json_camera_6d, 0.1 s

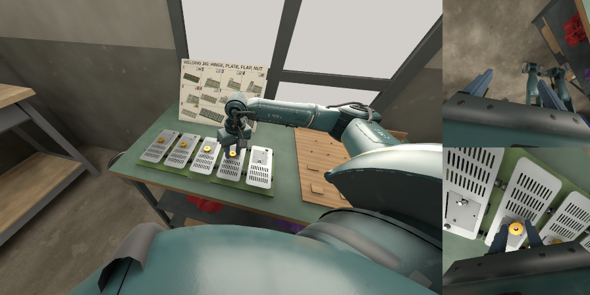R 44 23 578, 0 69 72, -91 30 -29, 36. L -419 167 218, 0 70 72, 92 -27 26, 94. Base. Head -25 46. Camera 482, 0 -70 -72
{"right": {"position": [0.044, 0.023, 0.578], "rotation": [0.416, 0.655, -0.631, -0.909, 0.300, -0.289], "gripper": 0.036}, "left": {"position": [-0.419, 0.167, 0.218], "rotation": [-0.380, -0.662, 0.645, 0.925, -0.275, 0.263], "gripper": 0.094}, "base": [0.000, 0.000, 0.000], "head": [-0.439, 0.800]}

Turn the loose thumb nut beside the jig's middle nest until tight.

{"right": {"position": [0.045, 0.023, 0.578], "rotation": [0.418, 0.654, -0.630, -0.909, 0.301, -0.290], "gripper": 0.013}, "left": {"position": [-0.419, 0.167, 0.218], "rotation": [-0.380, -0.662, 0.645, 0.925, -0.275, 0.263], "gripper": 0.094}, "base": [0.000, 0.000, 0.000], "head": [-0.439, 0.800]}
